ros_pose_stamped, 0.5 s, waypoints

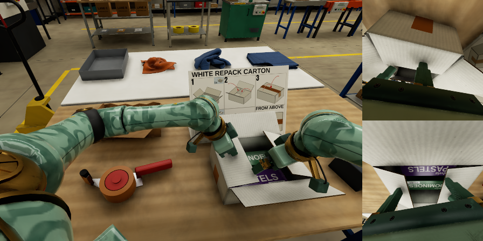R 546 27 136, 25 22 -94, -83 55 -9, 110. L 526 144 123, 40 -40 -82, 71 71 0, 0. Base. Head 38 41. Camera 136 52 573, 59 46 -66, 61 -79 0
right_pose: {position: {x: 0.5465, y: 0.0270, z: 0.1362}, orientation: {x: -0.471, y: 0.866, z: 0.037, w: 0.164}}
right_gripper: {position: 0.1100}
left_pose: {position: {x: 0.5262, y: 0.1440, z: 0.1227}, orientation: {x: 0.365, y: 0.882, z: -0.113, w: 0.275}}
left_gripper: {position: 0.0000}
base: {forward: 0.0000, left: 0.0000, turn_left: 0.000}
head: {pan: 0.662, tilt: 0.716}

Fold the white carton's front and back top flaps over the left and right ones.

right_pose: {position: {x: 0.5394, y: 0.0340, z: 0.1079}, orientation: {x: -0.471, y: 0.866, z: 0.041, w: 0.162}}
left_pose: {position: {x: 0.5668, y: 0.2087, z: 0.1850}, orientation: {x: 0.368, y: 0.889, z: -0.103, w: 0.253}}
